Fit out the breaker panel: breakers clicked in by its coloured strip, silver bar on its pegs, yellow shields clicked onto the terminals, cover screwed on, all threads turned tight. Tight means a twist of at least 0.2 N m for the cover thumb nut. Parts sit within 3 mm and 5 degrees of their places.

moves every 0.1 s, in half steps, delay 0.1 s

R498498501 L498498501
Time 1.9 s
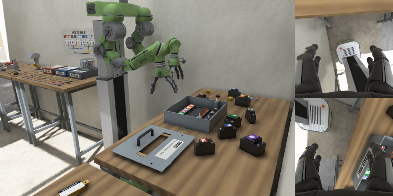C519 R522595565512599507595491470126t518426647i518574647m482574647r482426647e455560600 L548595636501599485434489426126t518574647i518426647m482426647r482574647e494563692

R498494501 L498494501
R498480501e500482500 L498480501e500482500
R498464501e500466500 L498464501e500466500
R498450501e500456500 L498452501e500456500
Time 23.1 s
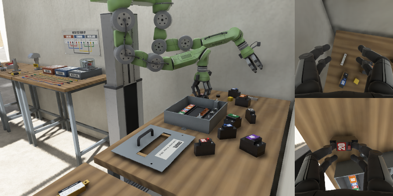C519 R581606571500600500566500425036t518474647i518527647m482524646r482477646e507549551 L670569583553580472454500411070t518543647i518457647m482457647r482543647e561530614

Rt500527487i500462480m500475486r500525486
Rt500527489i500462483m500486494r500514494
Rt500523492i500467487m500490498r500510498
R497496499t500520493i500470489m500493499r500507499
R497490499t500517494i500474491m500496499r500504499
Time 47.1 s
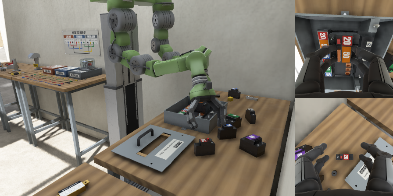C519 R553588430508582444401500486085t519450646i518551646m482550647r482450647e492546518 L570601528501600500582500443033t518525645i518476646m482476645r482525646e537553597

L500498504t500501500i500499500m500499500r500501500
L500498504t500501500i500499500m500499500r500501500
L500494504t500502500i500498500m500498500r500501500
L500476504t500509500i500490500m500490500r500509500
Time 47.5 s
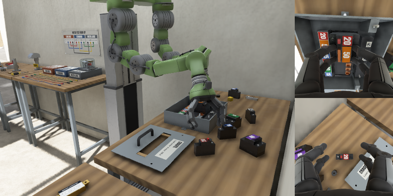C519 R553588430508582444401500486085t519450646i518551646m482550647r482450647e492546518 L570601528501600500582499443039t518528646i518473646m482473646r482528646e537553597

L501456506500498500500t500515500i500485500m500485500r500515500
L517456520500484500500t500518500i500481500m500481500r500519500
L537464539500466500500t500514500i500484500m500484500r500516500
L555476553500450500500
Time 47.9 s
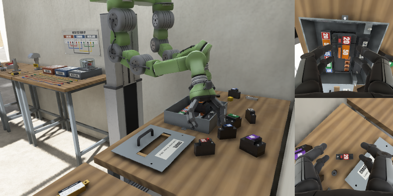C519 R553588430508582444401500486085t519450646i518551646m482550647r482450647e492546518 L572594530501600500585499447066t518542646i518460646m482460646r482541646e537549597

L566486563500438500500i500495500m500495500
L567492565500434500500
L562494561500434500500
L560494558500432500500
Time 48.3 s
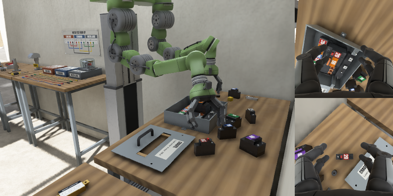C519 R553588430508582444401500486085t519450646i518551646m482550647r482450647e492546518 L585590542501600500599499488084t518550646i518450646m482450646r482550646e539546602

L556496555500434500500
L554498552500434500500
L554498552499434498500
L554498552501434497500
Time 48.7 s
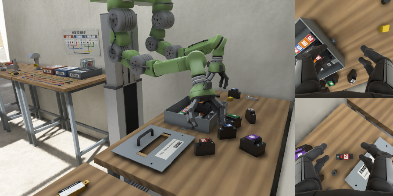C519 R553588430508582444401500486085t519450646i518551646m482550647r482450647e492546518 L598589554500600500592500539084t518550646i518450646m482450646r482550646e542543605

L551498551500434500500
L551498551500434500500
L551500551500434500500
L553498550502434499500
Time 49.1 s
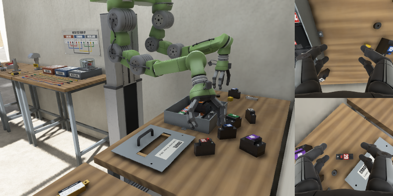C519 R553588430508582444401500486085t519450646i518551646m482550647r482450647e492546518 L610589565500600500562500579084t518550646i518450646m482450646r482550646e546541607

L553498550502434499500
L552500553499434498500
L553502554499434498500
L556502555502434499500
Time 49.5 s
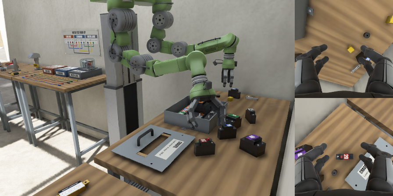C519 R553588430508582444401500486085t519450646i518551646m482550647r482450647e492546518 L622590576500600500515500599084t518550646i518450646m482450646r482550646e553538608

L559502556502434499500
L562506558499434498500
L562508561499438498500
L558510559502444499500
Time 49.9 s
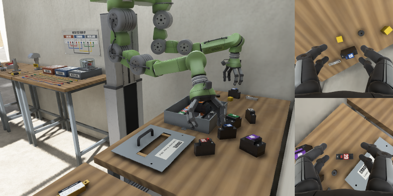C519 R553588430508582444401500486085t519450646i518551646m482550647r482450647e492546518 L635591588499600500465500594084t518550646i518450646m482450646r482550646e562535610

L550516549502454499500
L530526531499472498500
L512532512
L498522501501498497500
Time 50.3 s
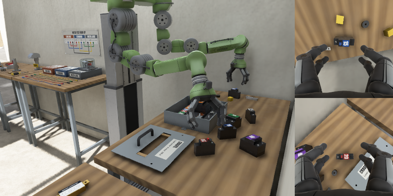C519 R553588430508582444401500486085t519450646i518551646m482550647r482450647e492546518 L646595599499600499436500577084t518550646i518450646m482450646r482550646e571534612

hold
hold
hold
hold
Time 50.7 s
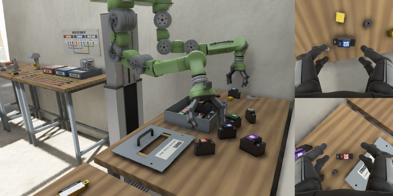C519 R553588430508582444401500486085t519450646i518551646m482550647r482450647e492546518 L646598599500600500435500576084t518550646i518450646m482450646r482550646e570536613

hold
hold
L497498499
hold
L497498499
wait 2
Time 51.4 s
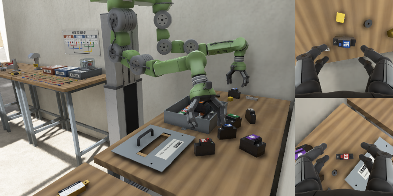C519 R553588430508582444401500486085t519450646i518551646m482550647r482450647e492546518 L647598599500600500435500576084t518550646i518450646m482450646r482550646e570536612

L497512499500504500500t500492500i500506500m500506500r500494500
L496526500500508500500t500487500i500512500m500512500r500488500
L497532502t500487500i500512500m500513500r500487500
L497530502t500490500i500512500m500512500r500488500
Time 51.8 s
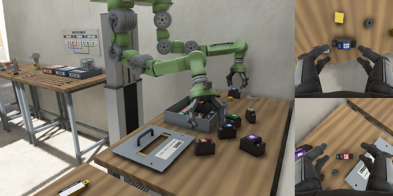C519 R553588430508582444401500486085t519450646i518551646m482550647r482450647e492546518 L646602599500600500438500578067t518540646i518457646m482457646r482543646e570537612

L498522501t500489500i500512500m500512500r500488500
L498514501t500489500i500512500m500512500r500488500
L498506501t500490500i500512500m500512500r500488500
Lt500490497i500516496m500516496r500484496
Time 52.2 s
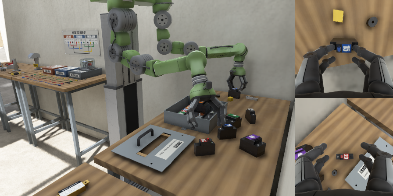C519 R553588430508582444401500486085t519450646i518551646m482550647r482450647e492546518 L646606599500600500438500578040t518527646i518471647m482471646r482529647e570539612

Lt500476491i500535485m500535485r500465485
Lt500463480i500551467m500547469r500453469
Lt500465482i500548471m500534478r500466478
Lt500466484i500546475m500522488r500478488
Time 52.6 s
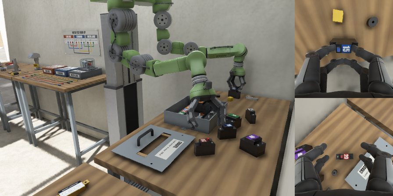C519 R553588430508582444401500486085t519450646i518551646m482550647r482450647e492546518 L646607599500600500438500578033t518524645i518475646m482495638r482505638e570539612

Lt500472489i500540482m500515494r500485494
L497496499t500476491i500535485m500511496r500489496
L497490499t500480493i500531488m500507497r500493497
L498482501t500484495i500525491m500503499r500497499
L498474501t500487496i500521494m500499501r500501501
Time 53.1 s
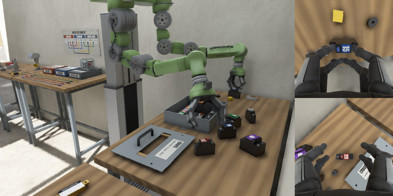C519 R553588430508582444401500486085t519450646i518551646m482550647r482450647e492546518 L646606599500600500438500578034t518524646i518474646m482495640r482506640e570539612

L498466501t500489497i500517495m500496502r500504502
L496460500t500490498i500515497m500494503r500506503
L497460499t500491498i500512497m500493502r500507502
L498474501t500492498i500511498m500493502r500506502
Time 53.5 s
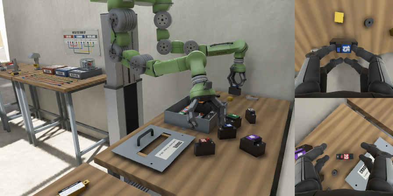C519 R553588430508582444401500486085t519450646i518551646m482550647r482450647e492546518 L646599599500600500438500578035t518525646i518474646m482491642r482509642e570536612

Lt500494499i500509498m500494502r500506502
Lm500495502r500505502
Lm500498501r500503501
L496494498500502500500i500509498m500499500
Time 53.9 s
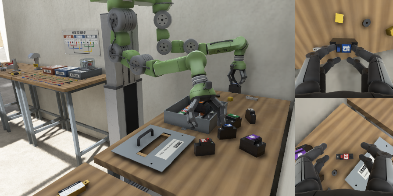C519 R553588430508582444401500486085t519450646i518551646m482550647r482450647e492546518 L646596599500600500438500578036t518525647i518473647m482483645r482516645e570535612

L490472492500512500500t500494498i500508498m500498500r500502500
L483450482500524500500t500495498i500507498r500502500
L466440462500540500500i500507499m500497501
L447444443500554500500t500493498i500510498m500502500r500498500
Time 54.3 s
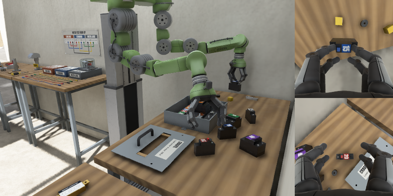C519 R553588430508582443401500486085t519450646i518551646m482550647r482450647e492546518 L645591597500600500445500584036t518525647i518473647m482481645r482519645e569533612

L438454430500562500500t500489497i500516496m500508498r500492498
L434466428500564500500t500485495i500521493m500513495r500487495
L434474428500566500500t500486496i500520494m500510496r500491496
L435480429500568500500t500489497i500516495m500501499r500499499
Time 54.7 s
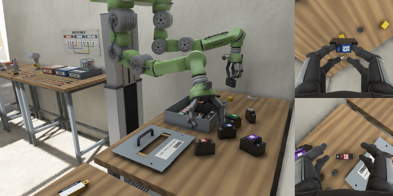C519 R553588430508582444401500486085t519450646i518551646m482550647r482450647e492546518 L633581583501600500486500599035t518524647i518474647m482487644r482513643e560531608

L436484431499568503500t500492498i500512497m500494503r500506503
L435486434499568503500t500494498i500510497m500491503r500508503
L435488434500566500500t500494499i500508498m500492503r500508503
L434490437500566500500t500495499i500507499m500494502r500506502
